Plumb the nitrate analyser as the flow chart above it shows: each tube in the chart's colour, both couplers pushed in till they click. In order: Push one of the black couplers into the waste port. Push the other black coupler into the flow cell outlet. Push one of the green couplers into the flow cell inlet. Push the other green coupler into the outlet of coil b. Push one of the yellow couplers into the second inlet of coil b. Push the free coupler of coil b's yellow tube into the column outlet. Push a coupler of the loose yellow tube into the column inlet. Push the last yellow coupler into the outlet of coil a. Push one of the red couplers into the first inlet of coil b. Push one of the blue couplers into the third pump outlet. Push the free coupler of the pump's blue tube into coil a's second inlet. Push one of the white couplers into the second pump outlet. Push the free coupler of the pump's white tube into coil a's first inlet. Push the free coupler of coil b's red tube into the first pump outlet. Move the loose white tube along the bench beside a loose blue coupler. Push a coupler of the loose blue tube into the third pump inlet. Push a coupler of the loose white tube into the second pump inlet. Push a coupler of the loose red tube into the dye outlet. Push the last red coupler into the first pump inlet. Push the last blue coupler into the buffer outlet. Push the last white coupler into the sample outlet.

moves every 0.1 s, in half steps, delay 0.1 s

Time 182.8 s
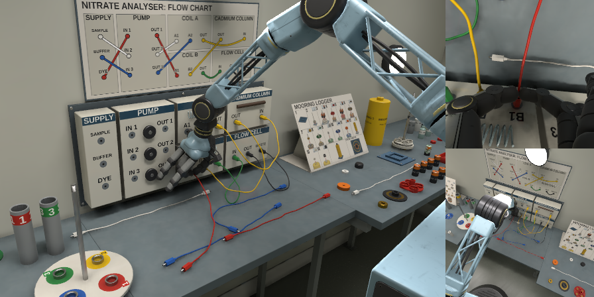C522 R475642541480595523424500435004t500484658i530620661m500511659r470616664e559502471

Rt500496500m500506501r500506495
Rt500499500m500501500r500505495
Rr500503497
Rr500500499
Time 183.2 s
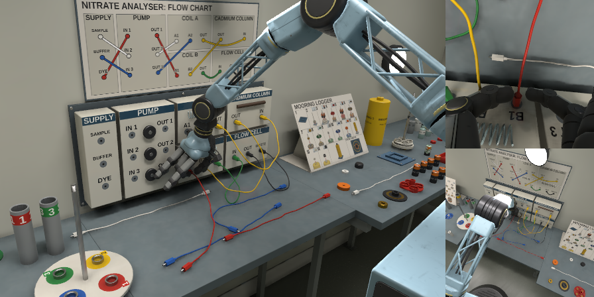C522 R475642541480595523424500435017t500479658i530624657m500519660r470625657e559502471

Rr500502498
R503488497r500502498
R507472490
R520454476496514502500r500504496
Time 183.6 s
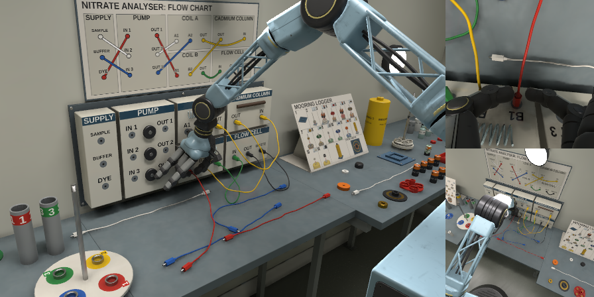C522 R475640541479595523424500435016t500479658i530624657m500519660r470622659e560499470

R534442460490534502500
R544440447485556505500r500504497
R546444441480570505500
R544450442478578504500r500501499
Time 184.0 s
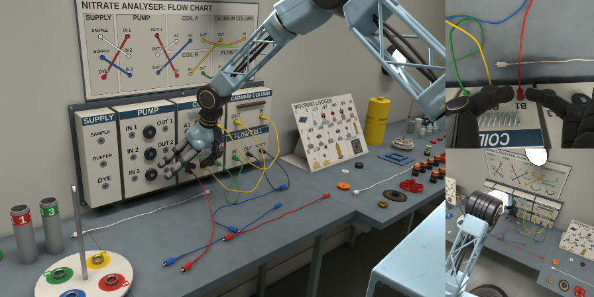C522 R483629532483596522409493458016t500479658i530624657m500519660r470624658e562486460

R539450447478580504500
R534450449481580502500
R528450452483580501500
R525452453484580499500
